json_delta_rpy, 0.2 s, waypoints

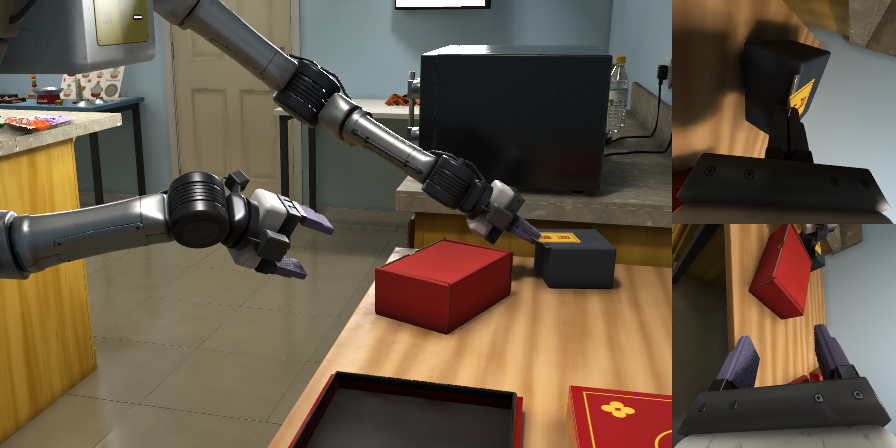R 347 -63 147, 74 53 -42, 51 -2 86, 65. L 710 241 82, 85 2 -53, 53 2 85, 1. Base. Camera 454 -1043 453, -7 96 -27, 100 7 0

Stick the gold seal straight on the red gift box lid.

{"right": {"position": {"x": 0.1, "y": 0.0, "z": 0.0}}, "left": {"grip": 0.05}, "base": {"forward": 0.1, "left": 0.1, "turn_left": 0.0}}
